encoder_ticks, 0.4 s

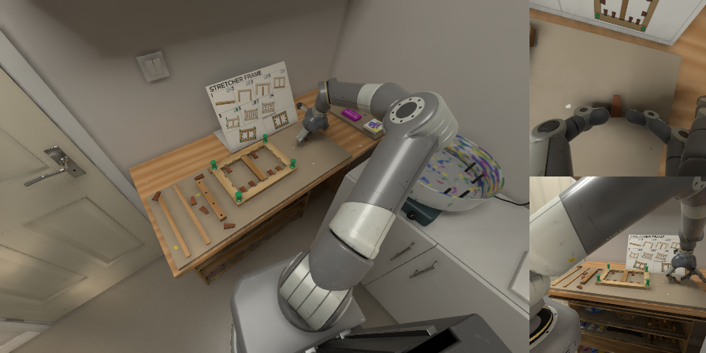R joints 65 52 53 84 -56 59 43, 667 -327 35, 28 3 -96, 41 -91 9, 24, tips 0 -25 158, 30 125 157, 0 22 160, -30 125 157. Torso joints 706. Camera 11 130 690, 59 -22 -78, -35 -94 0
2792,2638,2655,3004,1415,2716,2533,24,0,-25,158,30,125,157,0,22,160,-30,125,157,706

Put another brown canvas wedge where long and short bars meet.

2794,2652,2659,3011,1396,2704,2557,24,0,-25,158,30,124,157,0,22,160,-30,124,158,708
